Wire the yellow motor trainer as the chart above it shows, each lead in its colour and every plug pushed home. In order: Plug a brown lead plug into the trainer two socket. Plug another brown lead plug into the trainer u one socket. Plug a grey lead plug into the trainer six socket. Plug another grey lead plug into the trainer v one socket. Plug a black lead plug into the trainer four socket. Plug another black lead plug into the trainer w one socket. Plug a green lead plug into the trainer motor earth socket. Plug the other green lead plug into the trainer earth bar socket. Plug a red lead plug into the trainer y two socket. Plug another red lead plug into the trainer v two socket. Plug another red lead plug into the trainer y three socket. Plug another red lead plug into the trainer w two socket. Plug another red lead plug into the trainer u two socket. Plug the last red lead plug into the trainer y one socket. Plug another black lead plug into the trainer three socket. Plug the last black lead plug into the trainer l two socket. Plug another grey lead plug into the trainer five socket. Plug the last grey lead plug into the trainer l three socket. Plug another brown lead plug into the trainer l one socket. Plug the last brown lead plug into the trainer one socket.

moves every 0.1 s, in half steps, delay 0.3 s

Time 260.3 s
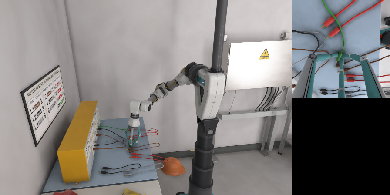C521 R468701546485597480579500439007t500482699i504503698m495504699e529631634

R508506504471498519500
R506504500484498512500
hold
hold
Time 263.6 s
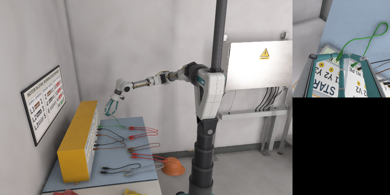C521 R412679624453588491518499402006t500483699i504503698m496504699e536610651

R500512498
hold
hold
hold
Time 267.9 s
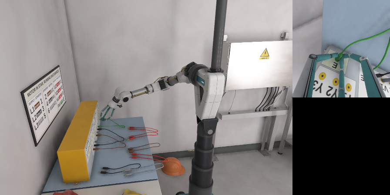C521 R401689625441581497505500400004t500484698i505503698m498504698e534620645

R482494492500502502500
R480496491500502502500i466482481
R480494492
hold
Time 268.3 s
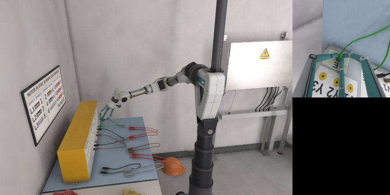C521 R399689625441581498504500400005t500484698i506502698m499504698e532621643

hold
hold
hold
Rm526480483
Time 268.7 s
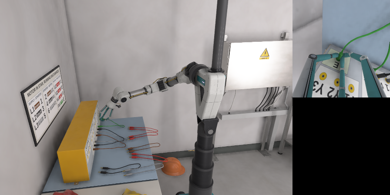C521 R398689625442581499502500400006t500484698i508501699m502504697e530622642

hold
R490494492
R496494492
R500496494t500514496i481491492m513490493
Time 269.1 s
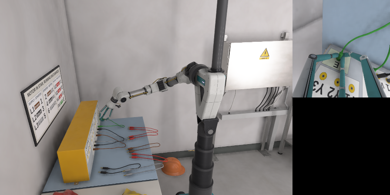C521 R398689625442581499502500400007t500484698i509501699m503504696e530622642

R502496494t500501500i500500501m501500500
R510498498500498510500t500499500i501500500m499500500
R522502503499494528500t500499500i500501500m498500500
R534508509497490546500t500499500i500501499m498500500
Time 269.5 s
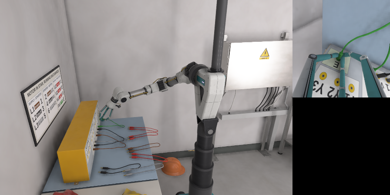C521 R398689625441581499502500400008t500483698i510501699m503504696e531622642

R544510513496488558500
R546510511494486562500t500498499i502501499m499500499
R544510509492484562500t500499500m499499499
R540510509495488550500t500498500i504503500m495500499
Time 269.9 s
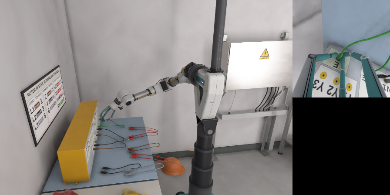C521 R400689626429570497505500400012t500481698i511503700m500507697e538623646

R530508509497494532500t500498501i506506500m486503501
Rm486504502
Rt500500501i502504500m490503502
Rt500501501m496501502
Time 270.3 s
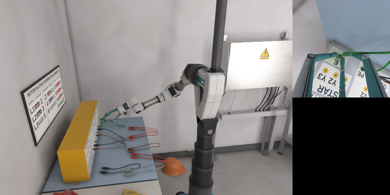C521 R405689626411545488513499401017t500479698i515505699m496507696e556635645

R502498500500500502500m498500501
hold
hold
hold
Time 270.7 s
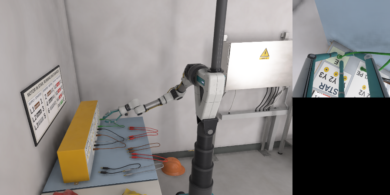C521 R406690627410541488513500401028t500479699i518510699m483511699e560640642

Rt500503500i498499500m502498500
Rt500505500i496498500m504497500
Rt500505500
Rt500505500i497498500m504498500
Rt500505500i497498500m504498500
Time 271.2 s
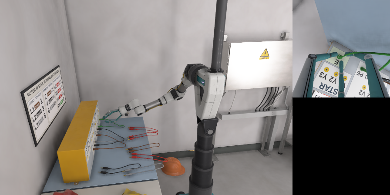C521 R406690627409540488513500401027t500480700i517510699m483510699e561641641

Rt500505500i497498500m504498500
Rt500505500i497498500m504498500
Rt500505500i497498500m504498500
Rt500505500i497498500m499500500
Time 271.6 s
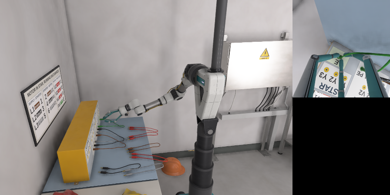C521 R406690627409541488513500401014t500487700i513507699m488507699e561641641

Rt500500499i497498501m499500500
Rt500499499i496498500
Rt500502499i499499499m502499499
Rt500512496i488493494m513492494
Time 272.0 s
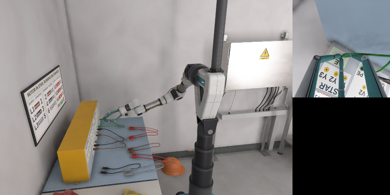C521 R406690627409540488513500401007t500492700i509505699m490506700e561641641

Rt500521492i477487488m525486488
Rt500527488i469482482m531481483
R498496498t500522491i473484486m527484487
R492496498t500523489i471482484m529482485
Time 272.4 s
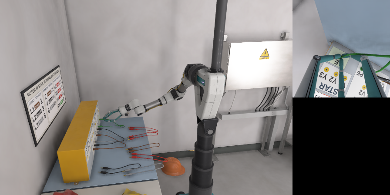C521 R406690627409540488513500401004t500493699i507505699m491506699e561641641

R486494498t500524489i470481483m530481484
R482494496
R478494495
R474496495
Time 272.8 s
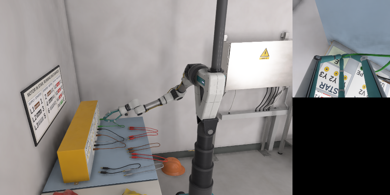C521 R405689627409540488513500401002t500495698i506505699m492506698e560641641

R470496495
R468496495
hold
R470498493
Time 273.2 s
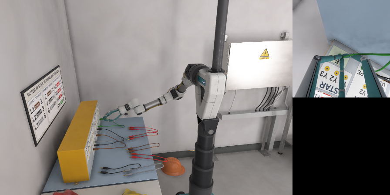C521 R405688627409540488513500401002t500496698i507505699m493507698e559640641

hold
Rt500512495i478501492m511482494
Rt500508497i484505496m506481496
Rt500506498i485505497m499485499
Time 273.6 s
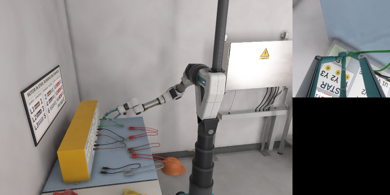C521 R402687627409540488513500401005t500504695i503488694m505508693e557640641

R494498498t500508498i483504496m501484498
R498498500t500509497i481503495m503483497
R500500500t500506498i488499496m503491498
R502500500t500492502i501506502m491499503
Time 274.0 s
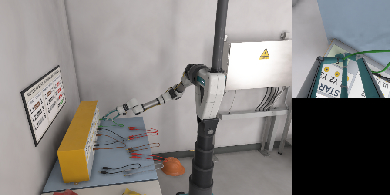C521 R402688627409540488513500401017t500511692i496484690m518505689e556640641

R506498498t500476506i518516507m473509509
R512500498500500504500t500471507i523519508m469512510
R516504500t500480508i514517509m473501511
R520512501500500504500t500477508i514521508m477499508
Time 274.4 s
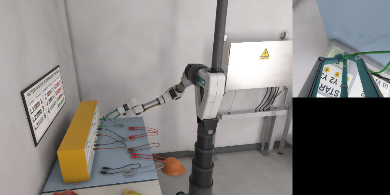C521 R402689627409541488513500401021t500512692i495483691m521504689e557640641

R520504501500500506500t500492501i508517503m491497501
Rt500492499i506511499m492502499
Rt500497499i501504498
Ri499499499m497502500
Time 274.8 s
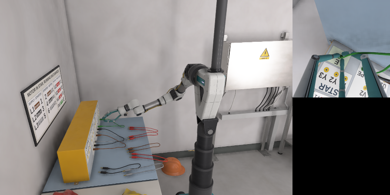C521 R404689627409539488513500401015t500486700i514503701m489508700e559642640

Ri499498500
hold
hold
Ri500499500
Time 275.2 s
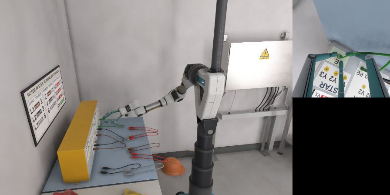C521 R405690627408537488513500401030t500479700i519512700m482510699e562644639

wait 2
Rt500505500i495497500m505498500
hold
Rt500505500i495497500m505497500
Rt500505500i495497500m504497500
Rt500505500i495497500m504497500
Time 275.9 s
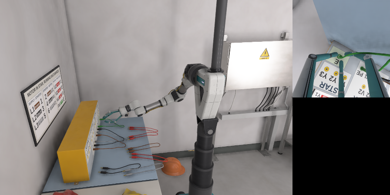C521 R406690627408537488513500401023t500482700i515509700m484509700e562644639

Rt500505500i495497500m505497500
Rt500505500i495497500m505497500
Rt500505500i495497500m500500499
Rt500502500i497498499m503498499
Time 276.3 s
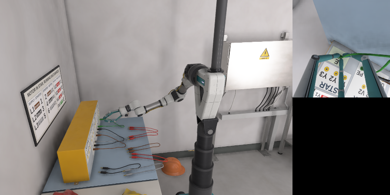C521 R406690627408537488513500401010t500488700i509505700m489506700e562644639

Rt500509496i487493494m514492495
R498496498t500510496i486492494m515492495
R494496496t500511495i485491493m515492494
R490494496t500512496i484491493m516491494
R484494496t500513495i483490492m517490493
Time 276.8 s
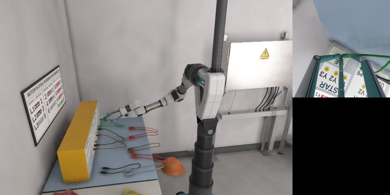C521 R406690627408537488513500401004t500492700i507504700m492505699e562644639

R480494497t500514495i481489491m518489492
R476494495t500515494i480488490m518488491
R474494495t500516494i478487489m519487491
R472494495i476487488m519486491
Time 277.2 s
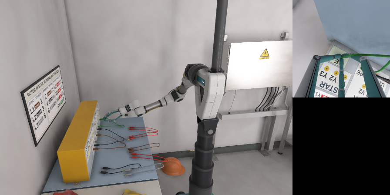C521 R405689627408537488513500401003t500493699i507504700m494505699e561643639

R474496495t500517493i474486487m520486491
Rt500518493i472485486m521485490
Rt500518493i471484486m522484490
R482498496t500519493i470483485m523483489
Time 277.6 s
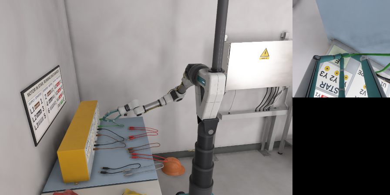C521 R403688627408537488513500401002t500494698i509504700m496505697e559643639

Rt500520492i469482484m524482488
Rt500521491i468480483m525482487
Rt500522491i467480482m527481486
R488498496t500523490i466479481m528480485
R494498498
R498498498t500515493i477484487m519486490
R502498498t500499499i496494496m501496499
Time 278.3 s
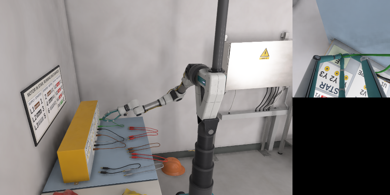C521 R403688627408538488513500401001t500494698i507506700m497505697e558643639

Rt500488502i509502500m488504502
R502498500t500487502i511504500m486506502
R510494502t500488502i511504501m485507503
R526488501t500496500i505502500m495502501
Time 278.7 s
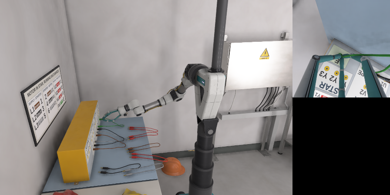C521 R403688627408537488513500401003t500492697i507506699m496504697e559643639

R546480501500500496500t500501500i501500500
R562474500500502492500t500502500i499500500m502499500
R570474496503504478500e541436559
R574474488505506466500e520404575
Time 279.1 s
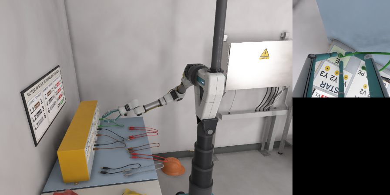C521 R405688627408538488513500401029t500479699i518510699m482511700e560643640

R574478482505506456500
R575486476505508452500
R575490472505508450500
R575494470505508448500
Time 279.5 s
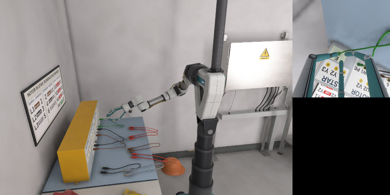C521 R416685627413549491511500401026t500481699i517510700m483510700e567634648

R575496468503508448500
R573498468503508448500
R573500468503508448500
R571500468501508448500
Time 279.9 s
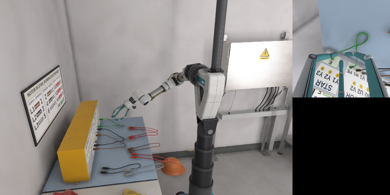C521 R429685623429571496506500400026t500481699i517510700m484510700e563614658

R569500466501508448500
R569500466501508450500
R567502464499508450500
R567504466499508450500
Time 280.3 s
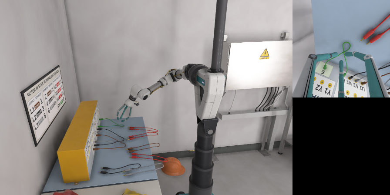C521 R442687618452588500500500400026t500481699i517510700m484510700e557606660

R565508468499508450500
R563512470499506452500
R551522473499506462500
R536526483499504474500
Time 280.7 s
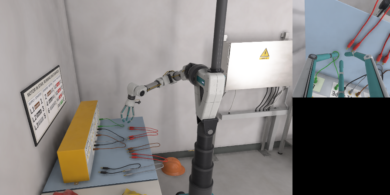C521 R454688613478598501495500400026t500481699i517510700m484510700e551610657

R522520489
hold
R504502498
hold
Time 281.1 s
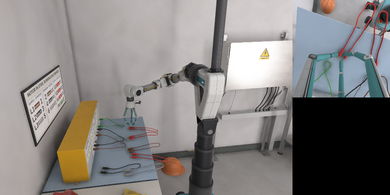C521 R463692609499600500493500400026t500481699i517510700m484510700e545615653

hold
hold
R500508498
R500520498
R500532498
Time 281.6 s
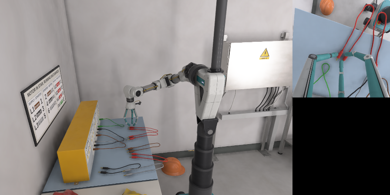C521 R464693609500600500492500400026t500481699i517510700m484510700e545616652

R500534500
R502530498
R502522498
R502512498
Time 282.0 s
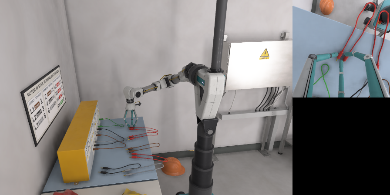C521 R463696609500600500492500400026t500481699i517510700m484510700e545618652

hold
hold
Rt500505500i496497500m504497500
hold
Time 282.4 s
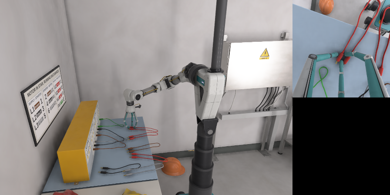C521 R463701609500600500492500400026t500481699i517510699m484510699e545619651

Rt500505500i496498500m504497500
Rt500501500i496498500m504497500
Rt500503499i497498499m503498499
Rt500507498i492495497m508495497
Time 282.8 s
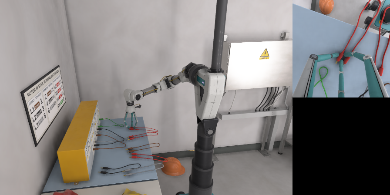C521 R463701609500600500492500400020t500484700i515508699m486508699e545620651

Rt500509497i490494496m509494496
Ri493494497
Rt500509497i497494498m504494498
Rm504493498
